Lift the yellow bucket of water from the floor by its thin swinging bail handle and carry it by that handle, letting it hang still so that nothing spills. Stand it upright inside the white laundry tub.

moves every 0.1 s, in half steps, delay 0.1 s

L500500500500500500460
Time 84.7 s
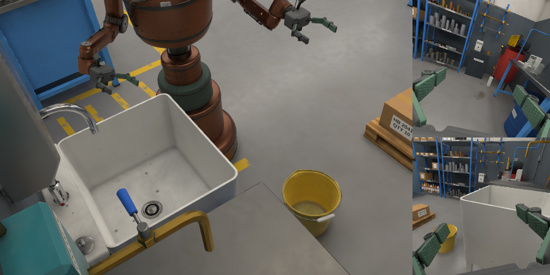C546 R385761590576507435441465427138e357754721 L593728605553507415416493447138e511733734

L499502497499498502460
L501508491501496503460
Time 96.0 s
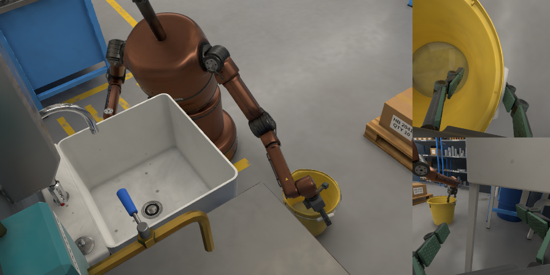C546 R385861590576507435441465427138e334836721 L597925522536593499530487406078e531837596

L494436525
L492424528
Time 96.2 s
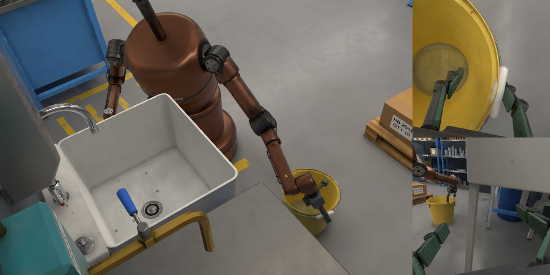C546 R385861590576507435441465427138e334836721 L597921523536593499530487405078e532838599

L488420535
L486418541498500499500
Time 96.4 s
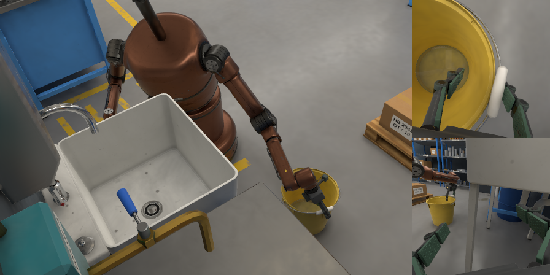C546 R385861590576507435441465427138e334836721 L596914525536593499530487406078e534840604

L483420549496500500500
L482426555489500498500
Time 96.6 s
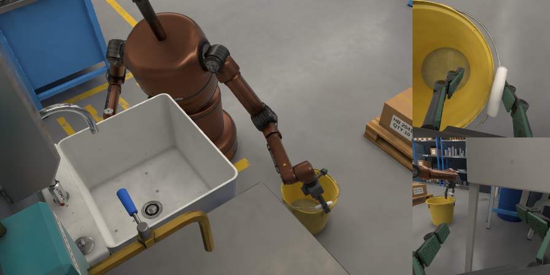C546 R385861590576507435441465427138e335836721 L595906528537593498530486406078e535841609

L479434560483500497460e492526599
L478448564476500497460
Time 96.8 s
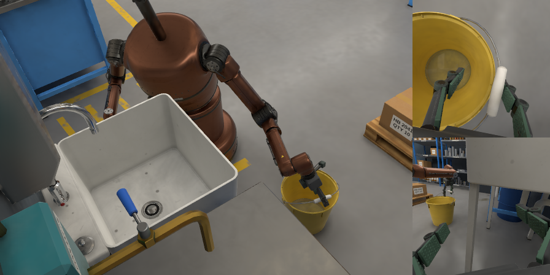C546 R385861590576507435441465427138e335836721 L593899533537593494529482406078e536842617

L478458564470500495460
L480468561467500493460
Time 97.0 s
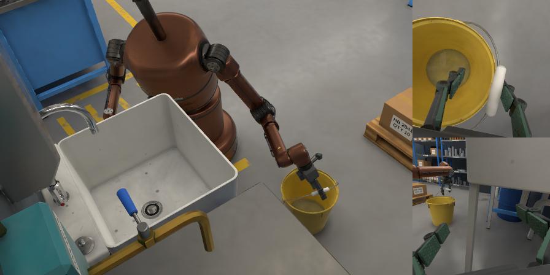C546 R385861590576507435441465427138e335836721 L591894538539591486529474408070e535845626

L481474552465500492460
L486476541462502493460
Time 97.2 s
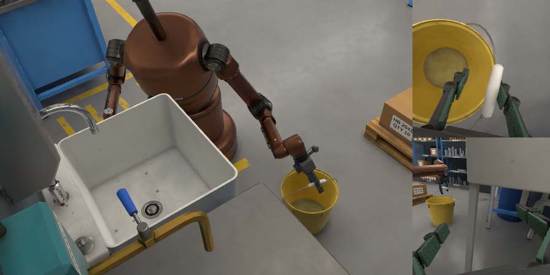C546 R385861590576507435441465427138e335836721 L590891543541588476528463411051e532847637

L489476533460502492460
L491476525458502492464e438514591
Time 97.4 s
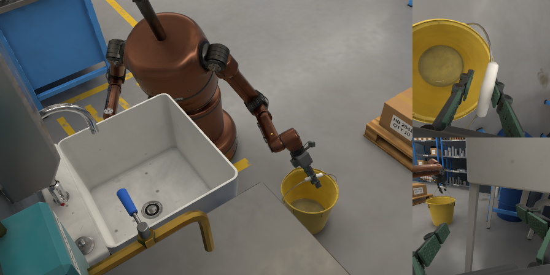C546 R385861590576507435441465427138e335836721 L588889546542584466526452416031e528848647

L494478517456502491500
L496478510454504490500
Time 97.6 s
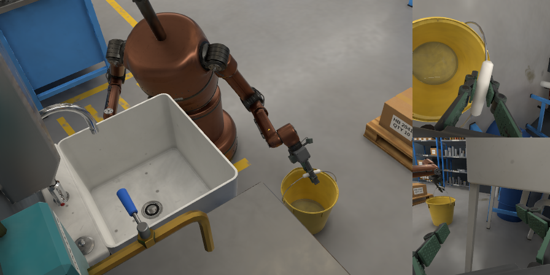C546 R385861590576507435441465427138e334836721 L588887548544578455525442423018e524849656

L498476506457504489500
L500476504463504488500
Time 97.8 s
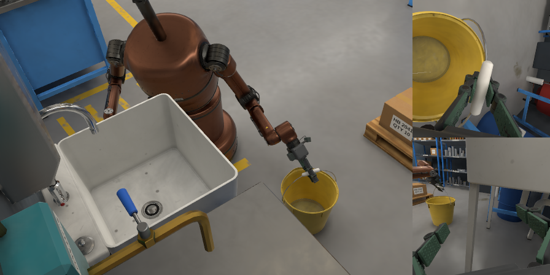C546 R385861590576507435441465427138e334836721 L587886549545570444522431431015e518851662

L501478503469502490500
L500480500478502493500
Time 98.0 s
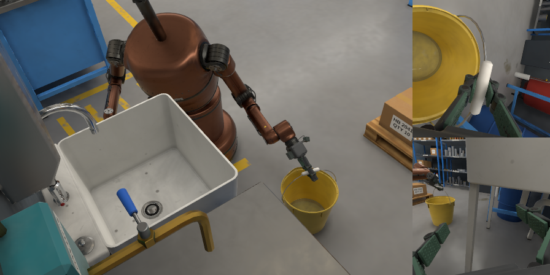C546 R385861590576507435441465427138e334836721 L587885550547562436519423439013e513851667

L498482499
L498478499
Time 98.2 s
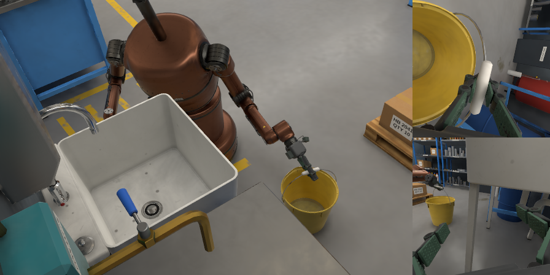C546 R385861590576507435441465427138e334836721 L587885549547556432517419444013e509851669

L497474498
L495460497
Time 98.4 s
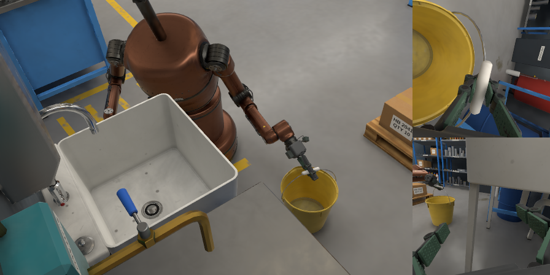C546 R385861590576507435441465427138e334836721 L587884549547556432517418445012e509851669

L493452493
L490440489502500501500e514498490
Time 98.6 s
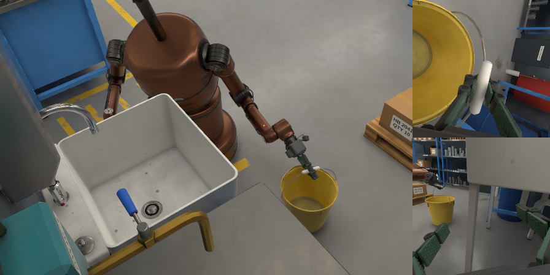C546 R385861590576507435441465427138e334836721 L587881549547556432517418445012e509851669

L487434483e516500482
L484422473502500501500e522502473
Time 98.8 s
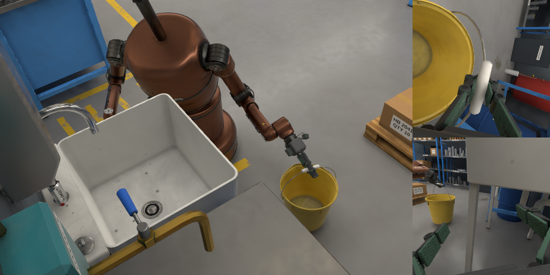C546 R385861590576507435441465427138e334836721 L586876548547556432518419445012e511851669

L481412467e532500468
L476402459
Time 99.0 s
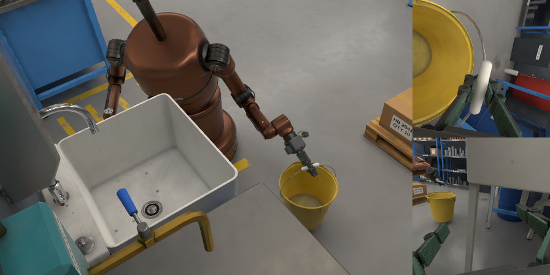C546 R385861590576507435441465427138e335836721 L585870545547556432518419444012e512851667

L472396454502500501500
L470390446502502501500
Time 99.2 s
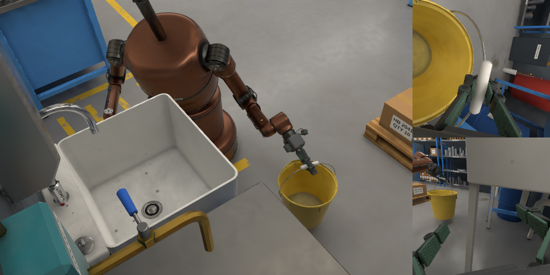C546 R385861590576507435441465427138e335836721 L583864542547557433518419444012e514851663

L466386441e553496420
L466382438502502501500
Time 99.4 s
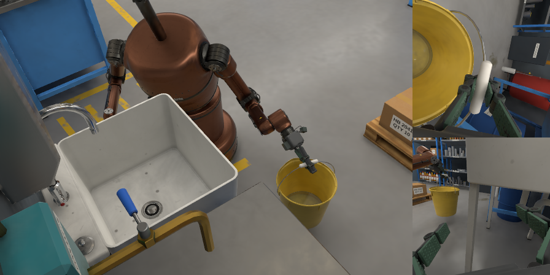C546 R385861590576507435441465427138e335836721 L580853536547557433518419444012e519851658

L464382437
L466384438503500499500
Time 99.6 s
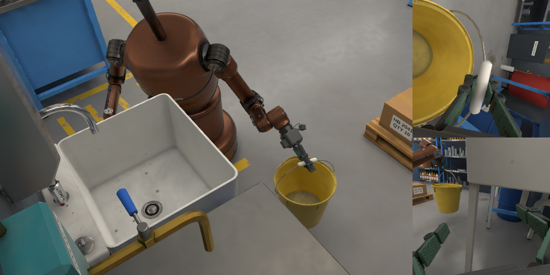C546 R385861590576507435441465427138e335836721 L577843531547558433518420443012e523851650

L466390441503502499500e550480392
L469398447
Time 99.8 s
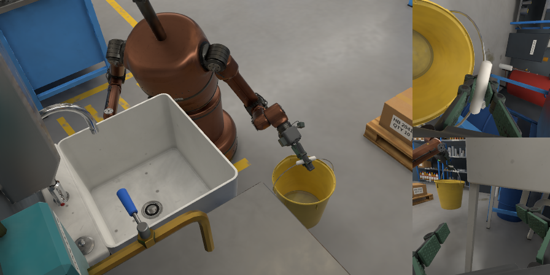C546 R385861590576507435441465427138e335836721 L574834525547558433518420443012e528849641

L472408454502502501500
L475420461
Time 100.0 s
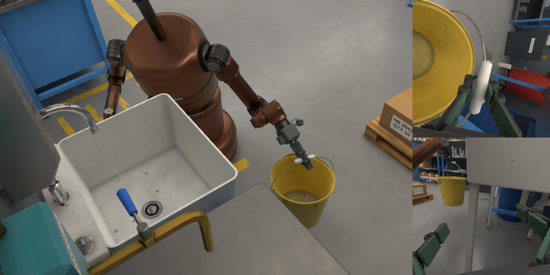C546 R385861590576507435441465427138e335836721 L571826520547558433517420442012e532847631

L479428466502500501500
L484442473
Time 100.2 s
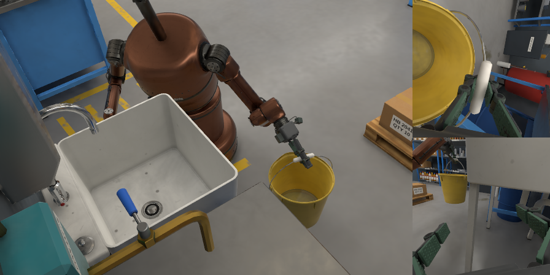C546 R385861590576507435441465427138e335836721 L569819517546559433518420442012e535845623

L487452480
L490466486
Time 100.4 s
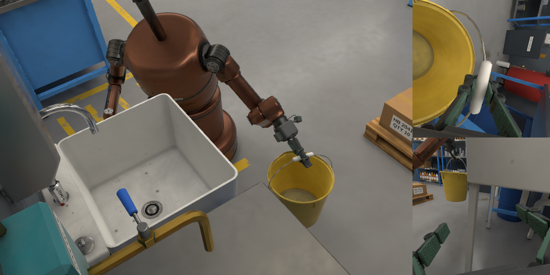C546 R385861590576507435441465427138e335836721 L568816514546559434518421442012e537842618

L493476493
L495484497
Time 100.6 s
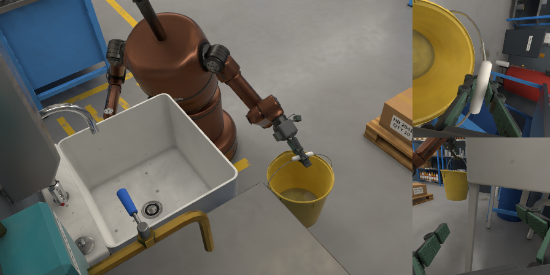C546 R385861590576507435441465427138e335836721 L567813513546559434518421442012e538841615

hold
hold
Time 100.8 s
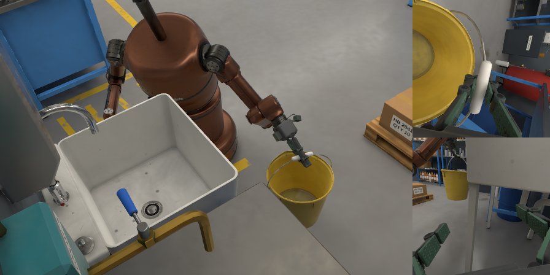C546 R385861590576507435441465427138e335836721 L567812512546559434518420442012e538840614

hold
hold
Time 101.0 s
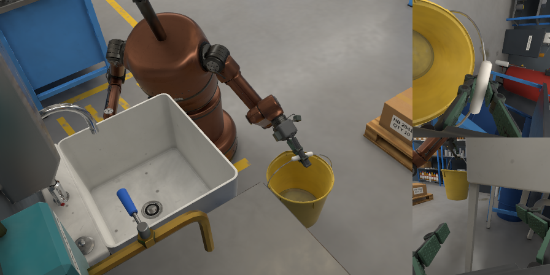C546 R385861590576507435441465427138e334836721 L567812512546559434518420442012e538840613

L498492503502500501500
R499494502 L498486503
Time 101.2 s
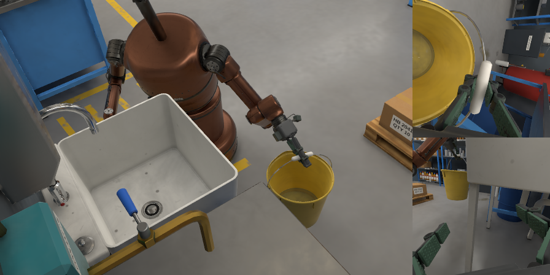C546 R385861590576507435441465427138e334836721 L567812512546559434518420442012e538840614

R499482502498500499500e484484499 L500474504e522470509
R499466502e475468498 L500454504e538444522
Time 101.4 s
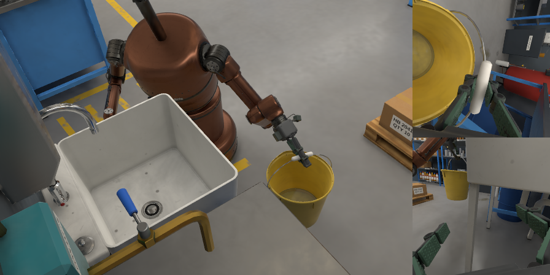C546 R385860590576507435441465427138e334836721 L567812512546559434518421442012e538840613

R500448500497500501500e469454497 L498436506e549418531
R499438502e471448498 L497426505502502501500e549408527
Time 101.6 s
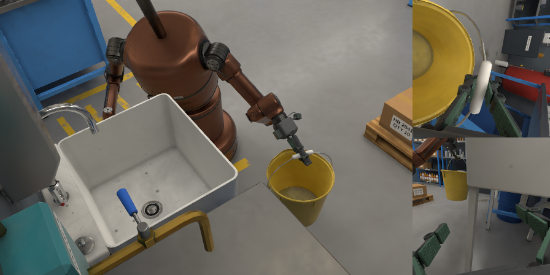C546 R385857590576506435441465428138e332834721 L567808512546558433518420443012e541836615

R500432500e471446501 L498424503e548406521
R499438502e478448501 L500430504e538414519
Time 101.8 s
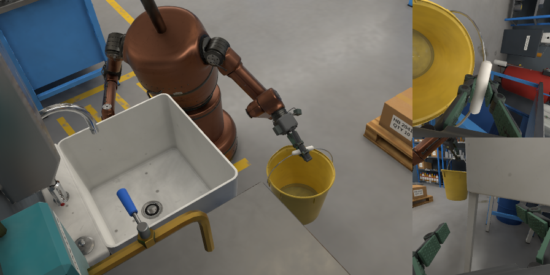C546 R385851590576507435441464428138e330829721 L567802512546559433518420442012e545828617

R499442502e484450499 L498434503e530418516
R499446502e487450499 L498440503e524422518
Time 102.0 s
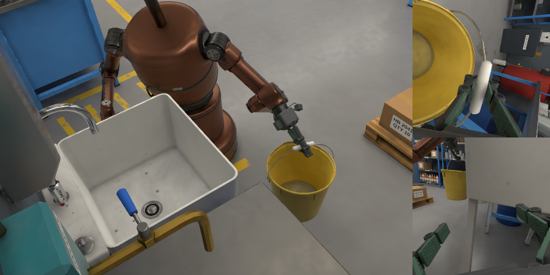C546 R386845590576507435441464428138e328825721 L567796512546559433518420442012e548820619

R499444502e486450500 L498434503e526420514
R499446502e488452500 L498438503e524422515
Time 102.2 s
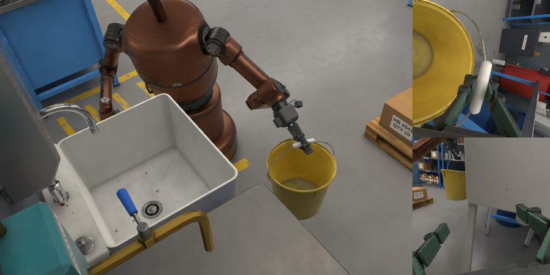C546 R385840590576507435441464428138e326820721 L567792512546559433518420442012e550814621

R499448502e488450500 L496440502e526420514
R499454502e489452498 L497448501e524422518
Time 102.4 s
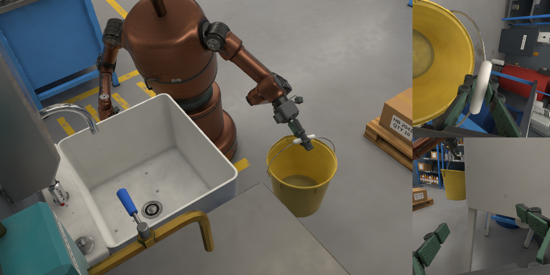C546 R385837590576507435441464428138e325816721 L567788513546559433518420442012e553807622

R499466502e494454498 L498458503e525426520
R499482502503500499500e495470497 L498476503e522446518
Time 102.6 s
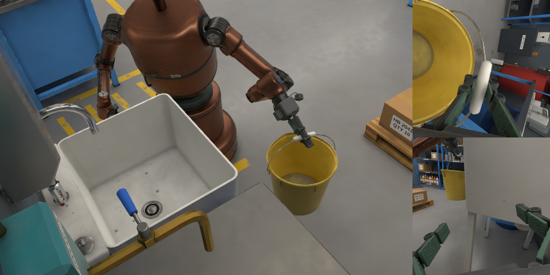C546 R385832590576507435441464428138e324811721 L567783512546559433518420442012e555800623

R499494502e497486498 L497490501503500499500e516468512
Re496498500 Le511488502
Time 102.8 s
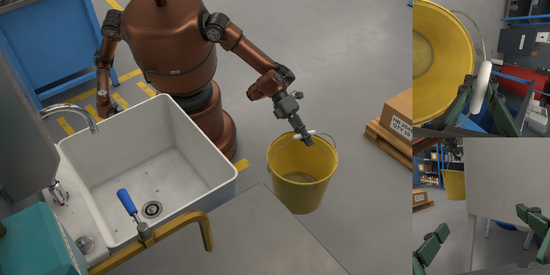C546 R386830590576507435441465427138e324808721 L567781512546559433518420442012e556794626

hold
R499496502
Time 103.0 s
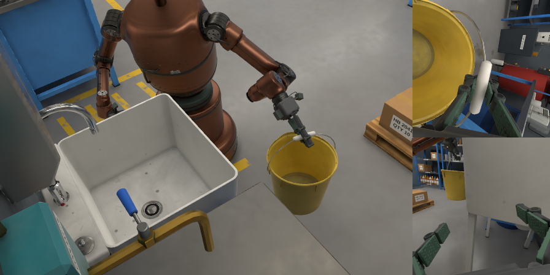C546 R385831590576508435441466427138e324807721 L567783512546559434517421442012e557793626

L497486505
hold
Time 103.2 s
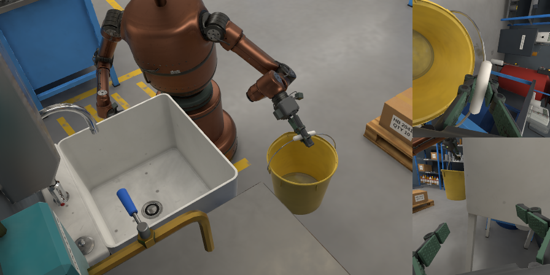C546 R385831590576507435441465427138e324807721 L567782512546559434517421442012e557793626

L495486504
L496480502
